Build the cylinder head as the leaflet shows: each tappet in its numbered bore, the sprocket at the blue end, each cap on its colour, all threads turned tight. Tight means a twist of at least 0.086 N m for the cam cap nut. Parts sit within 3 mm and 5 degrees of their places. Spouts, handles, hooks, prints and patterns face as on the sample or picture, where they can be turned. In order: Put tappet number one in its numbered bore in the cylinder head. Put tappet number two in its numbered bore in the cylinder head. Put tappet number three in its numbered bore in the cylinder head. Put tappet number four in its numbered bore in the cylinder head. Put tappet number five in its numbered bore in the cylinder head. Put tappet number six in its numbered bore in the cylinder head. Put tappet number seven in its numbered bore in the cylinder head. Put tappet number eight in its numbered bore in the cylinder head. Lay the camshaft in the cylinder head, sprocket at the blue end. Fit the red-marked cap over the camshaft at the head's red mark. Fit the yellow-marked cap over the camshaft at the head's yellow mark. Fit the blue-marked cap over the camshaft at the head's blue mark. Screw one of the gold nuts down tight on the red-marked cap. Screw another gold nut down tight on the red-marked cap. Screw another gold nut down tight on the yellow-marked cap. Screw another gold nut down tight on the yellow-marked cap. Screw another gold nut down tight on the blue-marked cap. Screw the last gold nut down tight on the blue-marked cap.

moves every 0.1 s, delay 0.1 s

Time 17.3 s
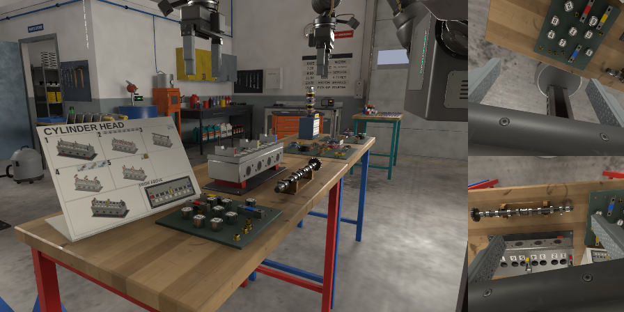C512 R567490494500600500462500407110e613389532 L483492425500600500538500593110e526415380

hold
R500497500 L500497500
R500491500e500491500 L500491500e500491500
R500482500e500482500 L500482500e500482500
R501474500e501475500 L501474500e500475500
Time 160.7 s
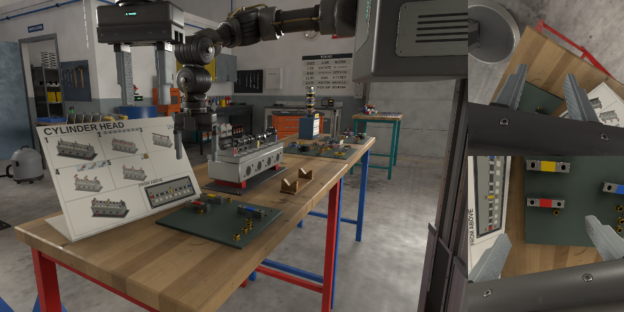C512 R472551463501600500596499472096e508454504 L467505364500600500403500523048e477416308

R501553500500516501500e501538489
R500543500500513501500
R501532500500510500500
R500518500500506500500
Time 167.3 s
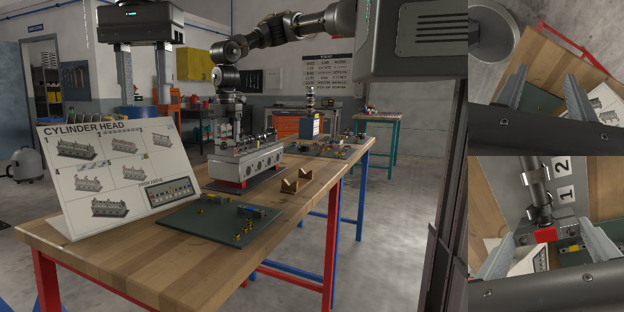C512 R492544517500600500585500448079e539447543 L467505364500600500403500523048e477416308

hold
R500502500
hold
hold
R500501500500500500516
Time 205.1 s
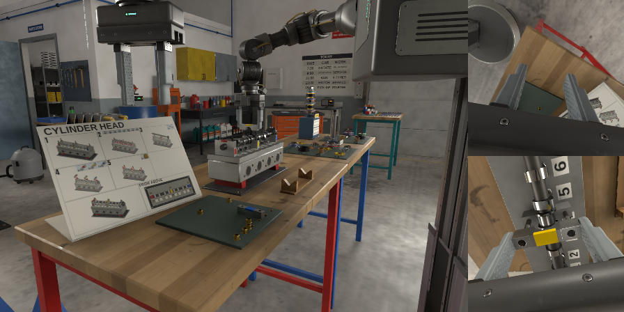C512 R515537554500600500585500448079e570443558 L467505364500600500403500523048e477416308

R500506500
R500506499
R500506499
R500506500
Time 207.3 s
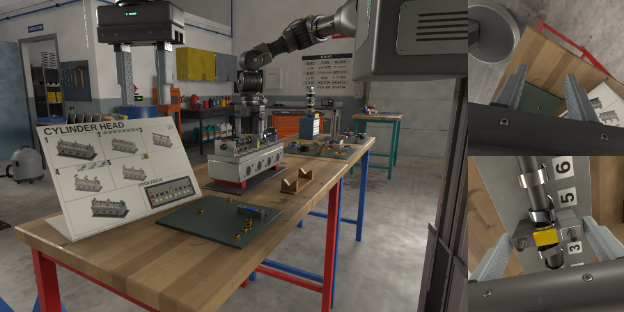C512 R515547554500600501585500448095e567447558 L467505364500600500403500523048e477416308

R500498500
R500487499
R500476498
R500464491
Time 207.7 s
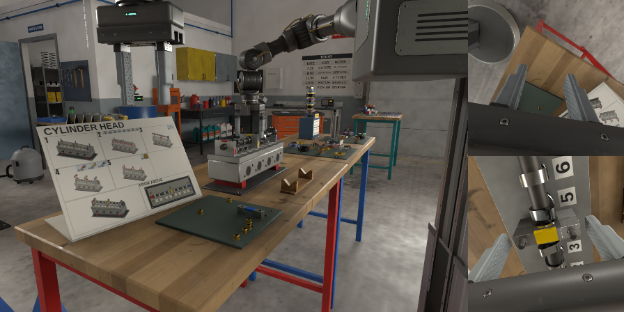C512 R515544554500600500585500448095e568447558 L467505364500600500403500523048e477416308

R500461482500501500500
R499465468
R498474456e491486496
R498487446499501499500e483491494
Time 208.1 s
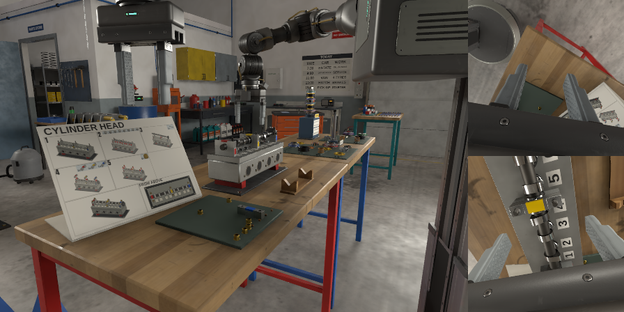C512 R514531546499600501585501447095e570441558 L467505364500600500403500523048e477416308

R498496441e477494492
R498505440e469499488
R498510440500501500500
R498513441
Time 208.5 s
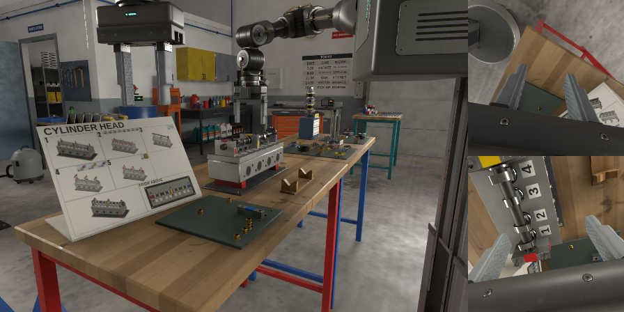C512 R513530524500600500584500446095e562438555 L467505364500600500403500523048e477416308

R499515441
R498516442499501500500
R498518442e454512470
R498519443e454512467
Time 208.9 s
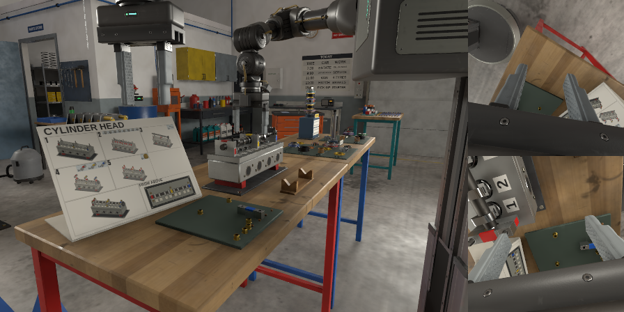C512 R512536502500600501584501445095e546442548 L467505364500600500403500523048e477415308

R499521443e454516463
R498523444499501500500e456520460
R498525445
R498528447500501500500
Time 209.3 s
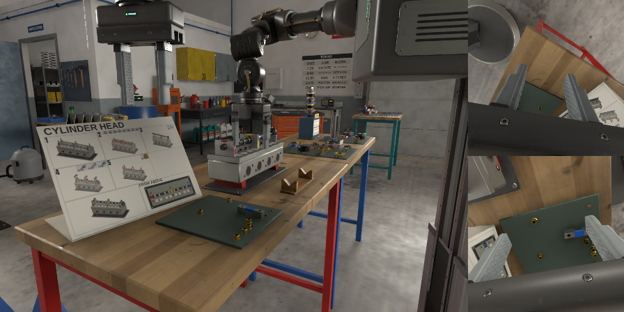C512 R511544480500600500583500444095e528447534 L467505364500600500403500523048e477416308

R499531449500501500500
R499536453
R499539457
R499545464500501500500e486538462
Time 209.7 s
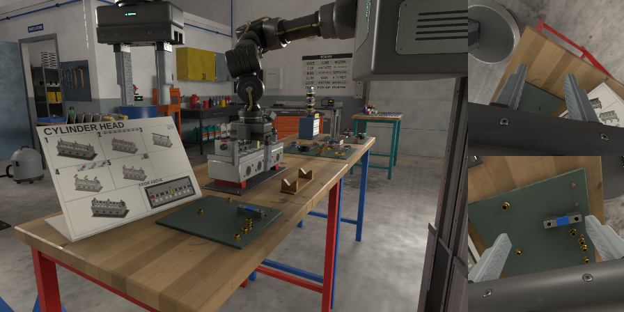C512 R511557461500600501582500443095e515459517 L467505364500600500403500523048e477416308

R499546473e493537470
R500542484e499532481
R500532492
R500519498
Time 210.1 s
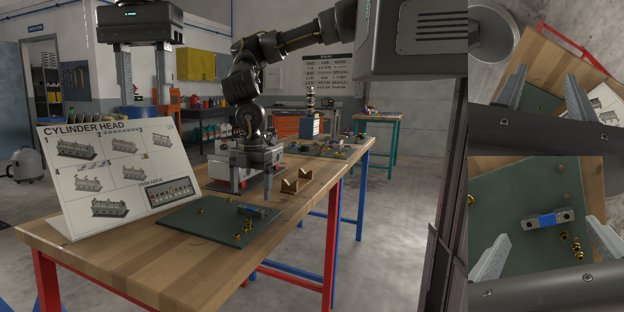C512 R510573451501600501582500443095e511473505 L467505364500600500403500523048e477416308

hold
hold
hold
hold
R500506500
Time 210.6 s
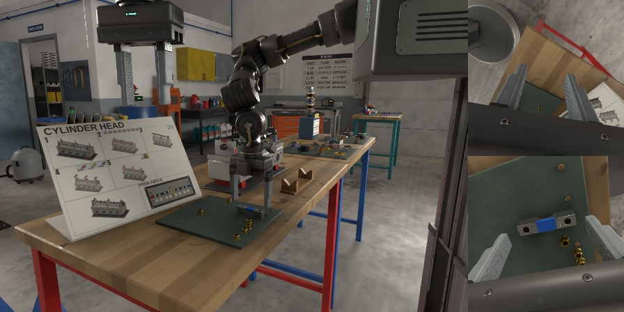C512 R510576451500600500582500443095e512477504 L467505364500600500403500523048e477416308

R501512500
R501514500
R500511500
R500510500
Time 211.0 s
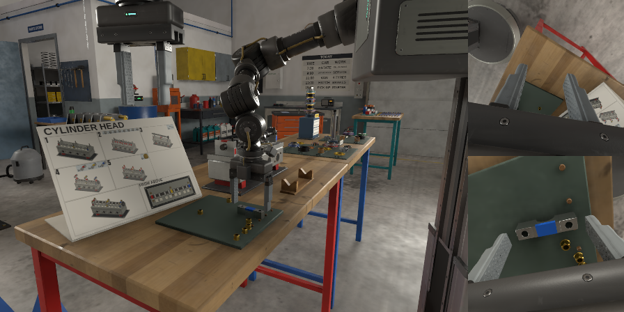C512 R511580451500600501582500443095e513479503 L467505364500600500403500523048e477416308

R500509500
R501507500
R501505500
hold
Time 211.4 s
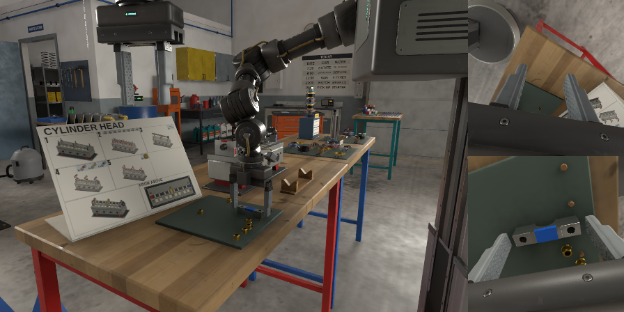C512 R510583451500600500582500443095e514482503 L467505364500600500403500523048e477416308

R500502500
hold
R500500500
hold
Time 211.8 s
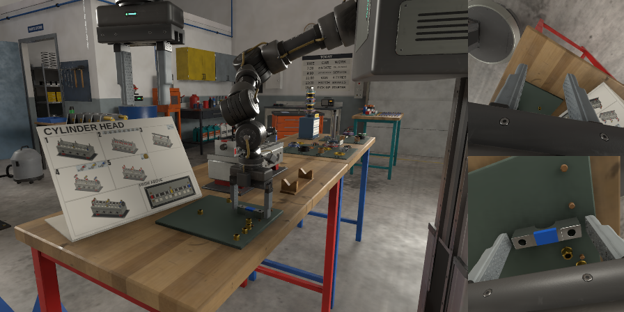C512 R511584451500600500582500443095e514483503 L467505364500600500403500523048e477416308

hold
hold
R500500501
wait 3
R500500500500501500460
R500500500500501500460
R501500500500500500460
R501500500500500500460
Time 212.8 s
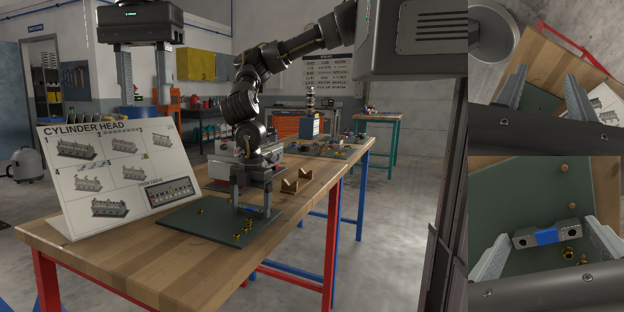C512 R510584451500600500581500442087e514482503 L467505364500600500403500523048e477416308

R500500500500500500490
R500500500500500500490
R500493501500500500490
R500482501
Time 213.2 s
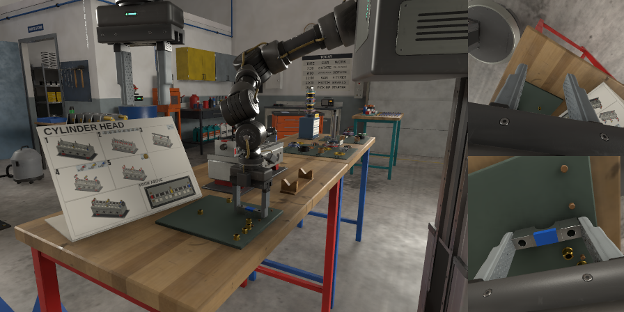C512 R511584451500600500582500442079e514483503 L467505364500600500403500523048e477416308

R501467506e495474511
R503457515500499500500e497465519
R505452526e503461530
R507455535e510462538
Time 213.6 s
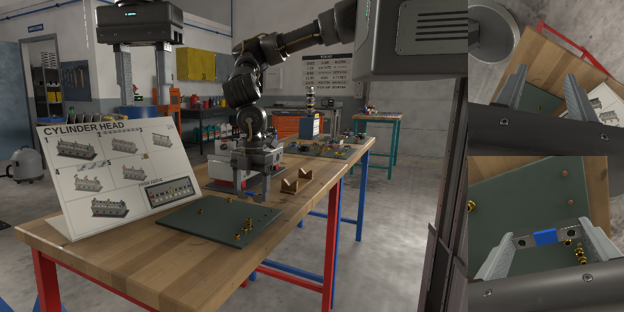C512 R511571455500600500582500443079e513474507 L467505364500600500403500523048e477416308

R509460543e518465544
R509465548500499500500e525467547
R510469552e532469549
R511473553e537473547
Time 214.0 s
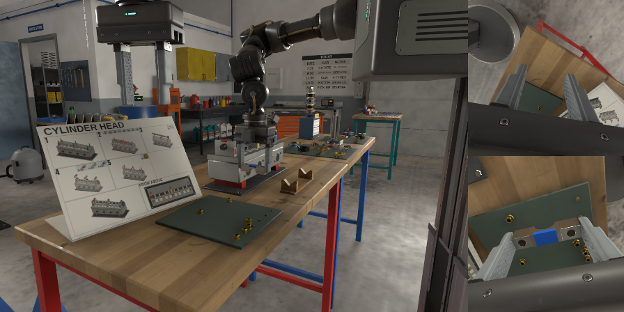C512 R514556471499600500582500443079e519461522 L467505364500600500403500523048e477416308

R511476554500499499500e542476545
R511478556e548479544
R510480556e550481541
R511482557e553481537
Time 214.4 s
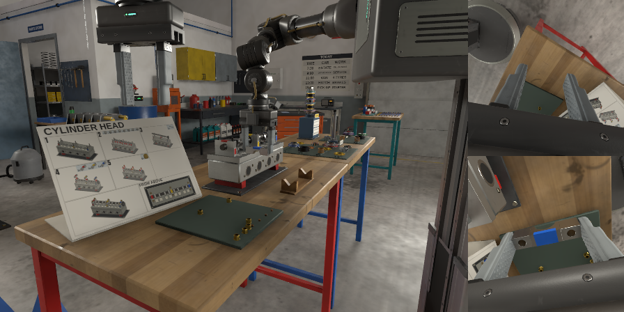C512 R519547492500600500583500444079e535451540 L467505364500600500403500523048e477416308

R511484557500499500500
R511485557
R511484557
R511484557
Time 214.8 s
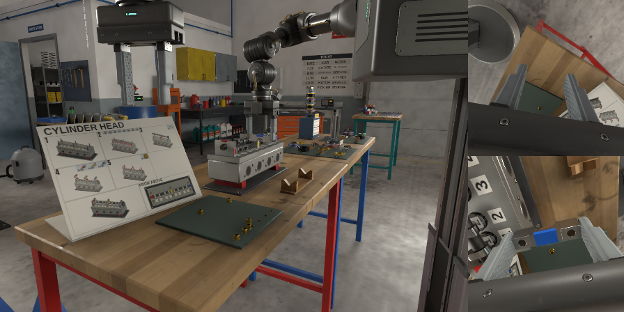C512 R523541514500600499584499445079e556445554 L467505364500600500403500523048e477416308

R511485557501499500500
R510486557
R511486559e541495509
R511487558e535496506
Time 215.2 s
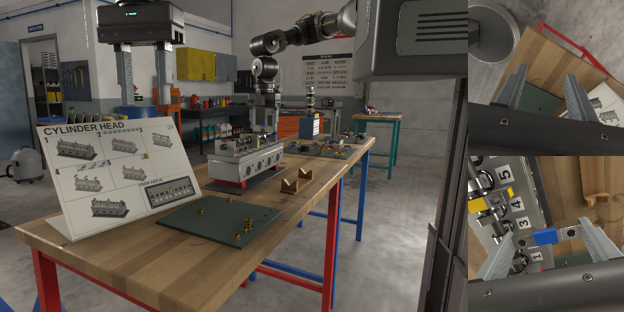C512 R527535536500600499584500446079e575444560 L467505364500600500403500523048e477416308

R511488558e529498504
R511489558501499500500e525501503
R511490559e520501502
R511492559e513500501
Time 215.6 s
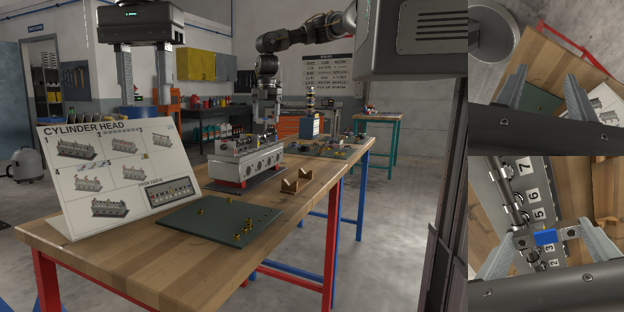C512 R532530558500600500584500446079e588443562 L467505364500600500403500523048e477416308

R511495559501499500500e505500500
R511498559e500500500
R510504554e492500499
R508509545
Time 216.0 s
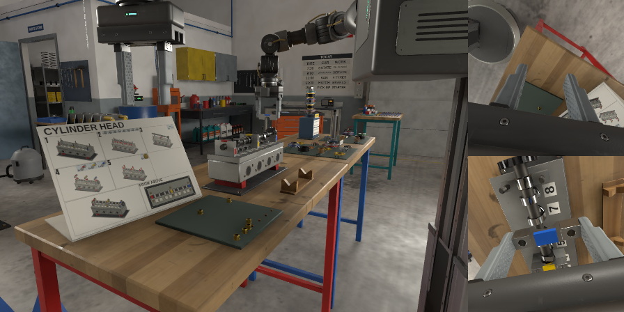C512 R536529581500600499585500447079e591443562 L467505364500600500403500523048e477416308

R505514532
R502516519501499500500
R501515509
hold
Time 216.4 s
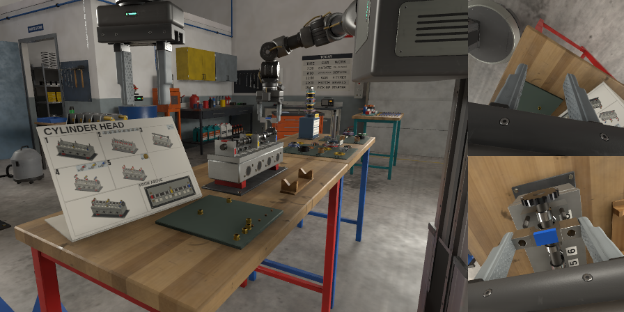C512 R538534592500600500585500448079e587444562 L467505364500600500403500523048e477416308

hold
hold
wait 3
R500501500
R500502500
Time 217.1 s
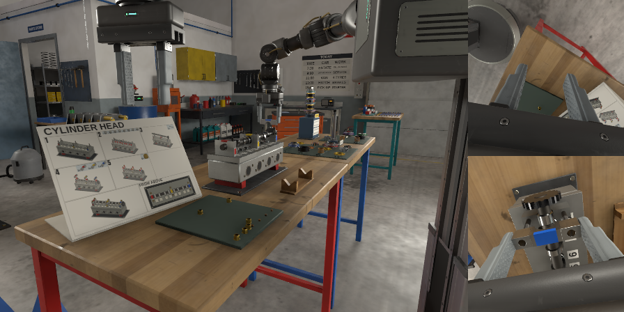C512 R538536592500600500585500448079e586445562 L467505364500600500403500523048e477416308

R499503499
R499504499
R499505499
R500506500
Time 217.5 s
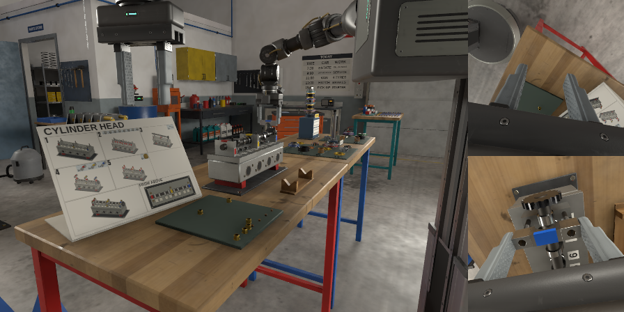C512 R538537592500600500585500448079e586445562 L467505364500600500403500523048e477416308

R500506500
R501506500
R501506500
R500505500
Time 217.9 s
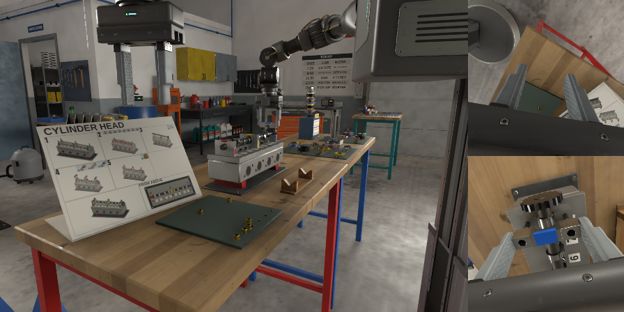C512 R538539592500600500585500448079e585446561 L467505364500600500403500523048e477416308

R500505500
R500506500
R500506500
R500506500
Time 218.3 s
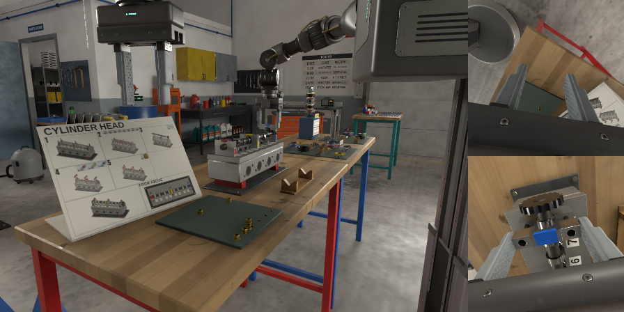C512 R538542592500600500585500448079e585447561 L467505364500600500403500523048e477416308

R500505500
R500506500
R500506499
R500506499
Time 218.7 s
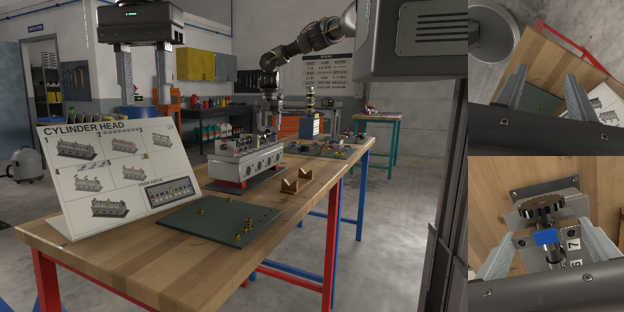C512 R538544592500600500585500448079e584448561 L467505364500600500403500523048e477416308

R500505500
R500505500
R501504500
hold
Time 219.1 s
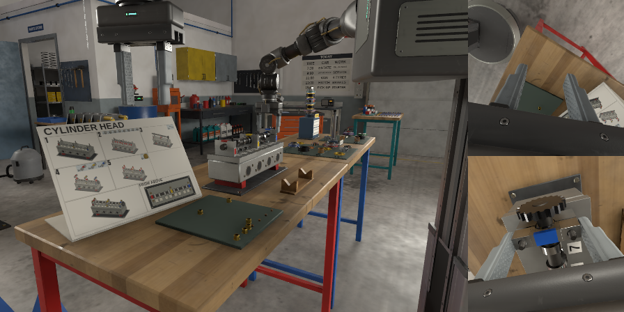C512 R538546592500600500585500448079e583449561 L467505364500600500403500523048e477416308

hold
R500501500500500500510
R500501500500500500509
hold
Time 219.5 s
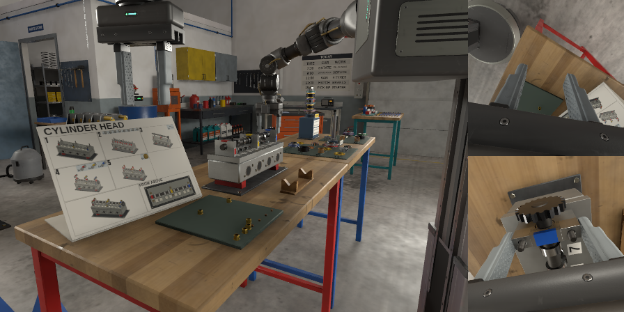C512 R538547592500600500585500448086e583449561 L467505364500600500403500523048e477416308

hold
R500497499
R500487499500498500500
R499476497500495500500
R496468490500489500500
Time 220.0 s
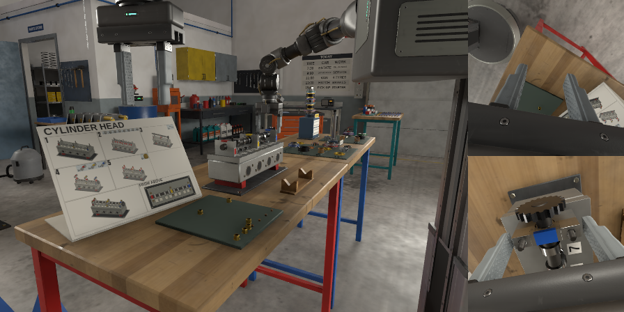C512 R538546592500600500586500449088e584449561 L467505364500600500403500523048e477416308

R493467479500485500500
R487471465500480500500
R483477454500478500500
R480484446500476500500
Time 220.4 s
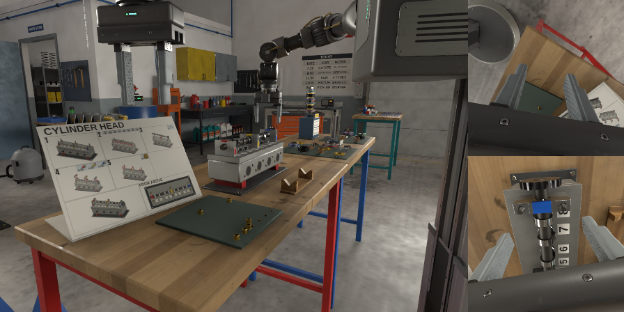C512 R535534585500600500594500465088e588444562 L467505364500600500403500523048e477416308

R479491443499476500500
R479497443499476499500
R479500443499476499500
R479502442500475500500
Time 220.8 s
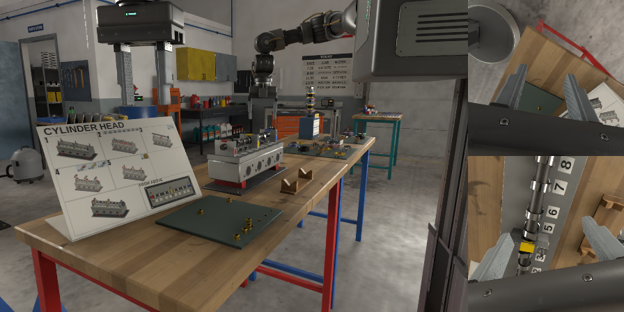C512 R528529565500600500600500496088e585442561 L467505364500600500403500523048e477416308

R479504443499476500500
R479506442499476500500
R479508442499476500500e458496488
R479509442499476500500
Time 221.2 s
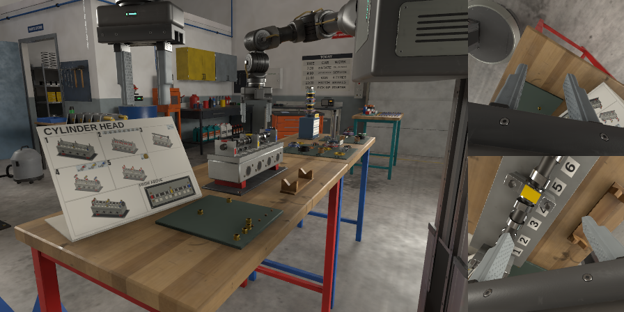C512 R519531543500600500596500528088e573442559 L467505364500600500403500523048e477416308

R479509443500476500500
R479510444500476500500
R479510444499476500500
R479511443499476500500
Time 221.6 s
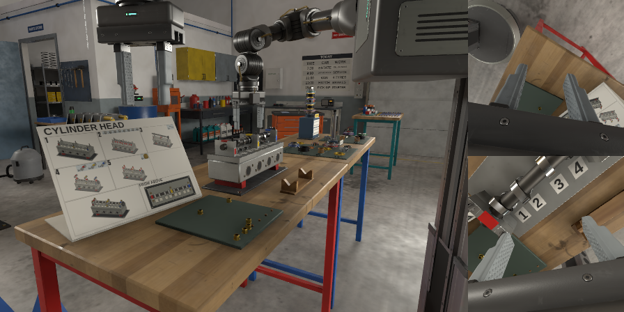C512 R511534521500600501582499557088e556441553 L467505364500600500403500523048e477416308

R480513444500476500500e451505470
R480518446500476500500e452507467
R481524449500476500500
R483533453499476500500
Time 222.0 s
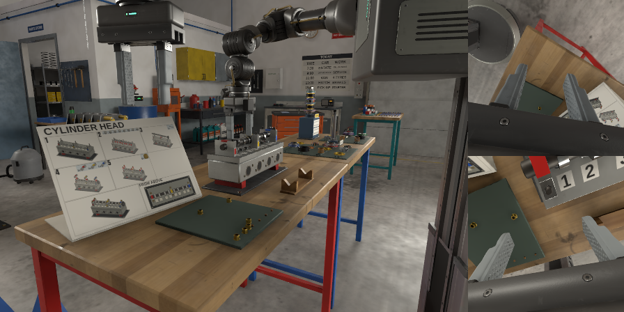C512 R503539500500600500560499580088e537443542 L467505364500600500403500523048e477415308

R485540458499476501500
R488547467499476501500
R491552475500476501500
R494555482500476500500e484537474
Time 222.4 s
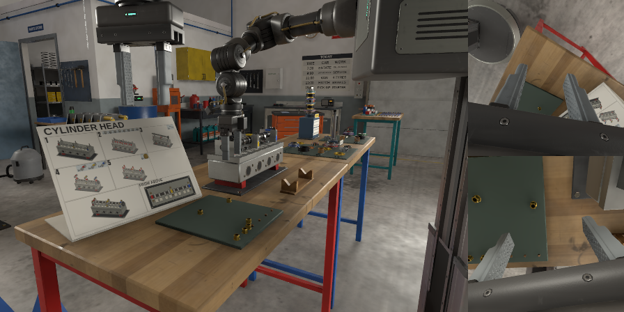C512 R497554484500600500532500595088e524454529 L467505364500600500403500523048e477415308

R496554488500478500500e489533478
R497546494500481501500
R499535498500486501500
R500519501500492501500
